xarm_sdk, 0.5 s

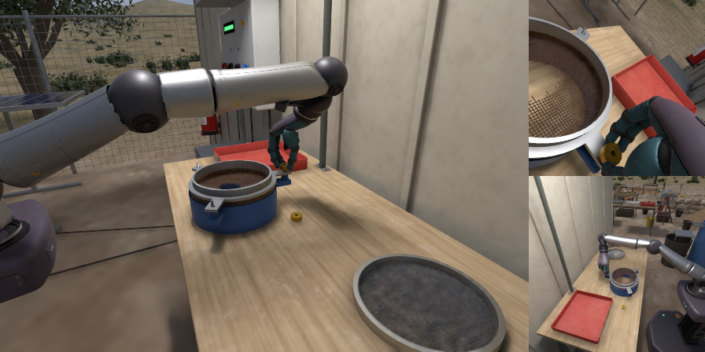R 665 -121 903, 1 0 -100, -12 99 0, 18, tips 14 29 124, 24 63 125, 6 61 125, -10 42 56, -22 42 51. Base. Camera 243 -675 1162, 50 77 -39, 83 -56 -4
arm.set_servo_cartesian([664.7, -120.6, 903.2, -179.9, 0.3, -173.1])
arm.set_gripper_position(157)
arm.move_thumb(14.3, 29.1, 123.8)
arm.move_index(23.9, 62.7, 124.9)
arm.move_middle(5.7, 61.0, 124.7)
arm.move_ring(-10.4, 42.3, 55.9)
arm.move_little(-21.9, 42.1, 51.1)
base.move(0.0, 0.0, 0.0)

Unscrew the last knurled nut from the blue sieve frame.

arm.set_servo_cartesian([663.6, -121.9, 902.7, -180.0, 0.1, -175.1])
arm.set_gripper_position(234)
arm.move_thumb(14.1, 23.8, 124.2)
arm.move_index(23.9, 68.3, 125.2)
arm.move_middle(5.4, 66.6, 124.9)
arm.move_ring(-10.6, 42.4, 55.6)
arm.move_little(-21.3, 41.4, 51.3)
base.move(0.1, 0.0, 0.0)
